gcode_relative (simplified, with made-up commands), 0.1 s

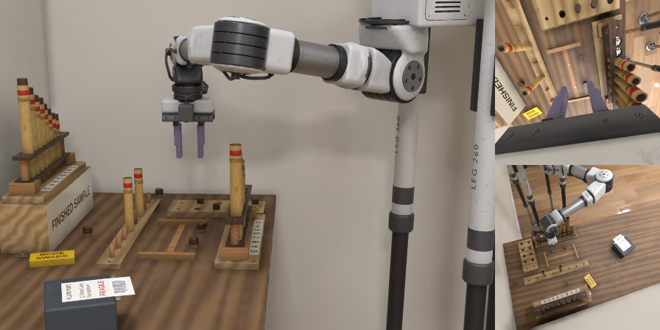R 596 -253 947, -1 -1 -100, -94 33 0, 36. Base. Camera 898 1299 1308, -26 -93 -24, -96 27 -1

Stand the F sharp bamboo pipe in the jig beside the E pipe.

G91 G1 X22.7 Y-6.9 Z-2.4
